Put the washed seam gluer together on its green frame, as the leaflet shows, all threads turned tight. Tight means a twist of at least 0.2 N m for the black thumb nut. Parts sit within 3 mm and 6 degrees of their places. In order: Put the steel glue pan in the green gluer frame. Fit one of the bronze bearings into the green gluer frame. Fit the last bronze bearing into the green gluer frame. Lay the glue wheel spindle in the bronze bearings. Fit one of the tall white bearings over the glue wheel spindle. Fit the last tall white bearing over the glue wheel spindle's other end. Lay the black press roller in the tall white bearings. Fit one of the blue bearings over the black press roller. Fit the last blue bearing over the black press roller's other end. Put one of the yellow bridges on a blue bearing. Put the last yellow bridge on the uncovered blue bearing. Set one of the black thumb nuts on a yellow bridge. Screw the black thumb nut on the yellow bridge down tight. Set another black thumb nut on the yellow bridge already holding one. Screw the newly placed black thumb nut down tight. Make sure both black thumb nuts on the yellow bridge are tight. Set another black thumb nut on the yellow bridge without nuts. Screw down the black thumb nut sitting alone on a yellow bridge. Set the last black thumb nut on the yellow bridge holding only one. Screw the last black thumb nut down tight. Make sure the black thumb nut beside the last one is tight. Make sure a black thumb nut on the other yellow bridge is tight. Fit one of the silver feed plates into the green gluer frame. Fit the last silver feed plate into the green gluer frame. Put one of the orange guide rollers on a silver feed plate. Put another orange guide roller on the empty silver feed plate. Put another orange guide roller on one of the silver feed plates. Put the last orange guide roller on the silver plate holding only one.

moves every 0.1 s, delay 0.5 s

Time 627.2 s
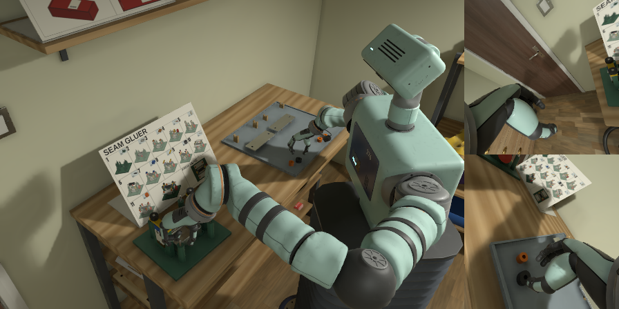C538 R569734557500600500402500520032t513517605i520562605m505561605e661683531 L471661382500600500600500504021t513484604i513438605m505463562e549622332

hold
hold
hold
hold
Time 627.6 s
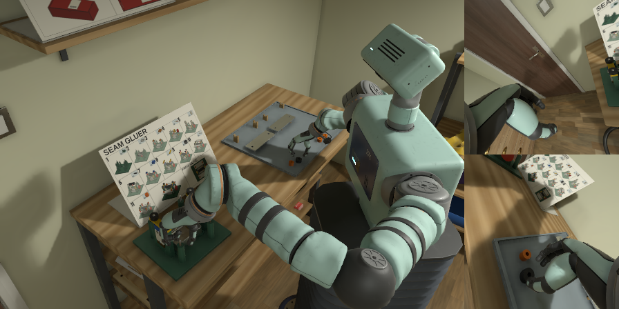C538 R569736557500600500402500519032t513517605i520562605m505561605e661683531 L471661382500600500600500504021t513484604i513438605m505463562e549622332

hold
R500499500
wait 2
R501503500t499497500i500503500m500503500
R502507500
R502510500i500502500m500502500
R502511500t500499500
R501509500
R500506500
hold
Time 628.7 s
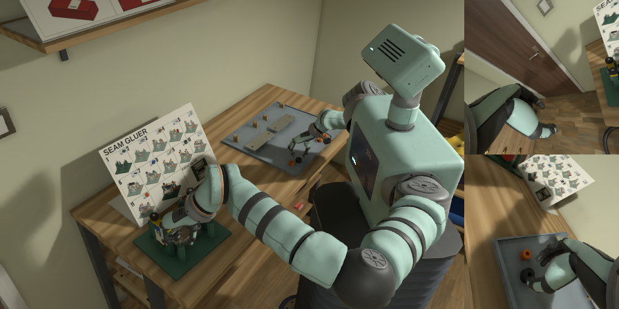C538 R569737557500600500402500519034t513516605i520563605m506563605e660684530 L471661382500600500600500504021t513484604i513438605m505463562e549622332

R501500500
Rt500503500i500498500m500497500
Rt500505500i500495500m500495500
Rt500505500m500495500
